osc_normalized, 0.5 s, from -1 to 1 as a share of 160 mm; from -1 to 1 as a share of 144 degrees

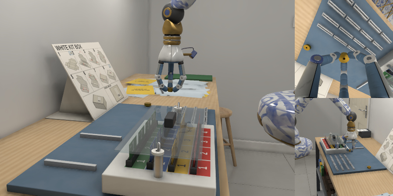R 498 -161 122, 1 -1 -100, -13 99 -1, 21, tips 0 -19 145, 17 9 146, -15 9 145. Base. Camera 360 818 298, 21 -95 -21, -97 -22 2

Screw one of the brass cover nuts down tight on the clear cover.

[-0.187, 0.688, 0.110, -0.003, 0.004, 0.314, 0.92, 0.000, 0.000, 0.000, 0.000, 0.000, 0.000, 0.000, 0.000, 0.000, 0.000, 0.000, 0.000]
